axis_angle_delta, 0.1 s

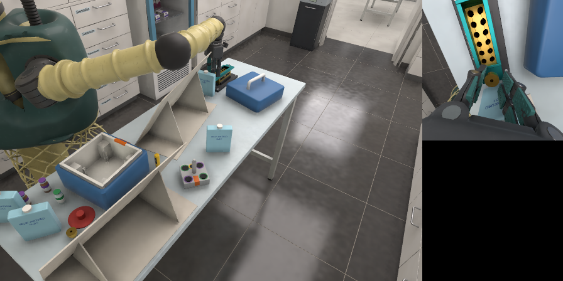R 775 52 915, 0 0 -100, 24 -97 0, 35. Base. Camera 480 -1199 1589, 18 73 -67, 98 -20 4

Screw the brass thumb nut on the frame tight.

position: 0.0 0.1 0.0; rotation: 0.01 0.01 1.00 1.0
base: 0.0 0.0 0.0
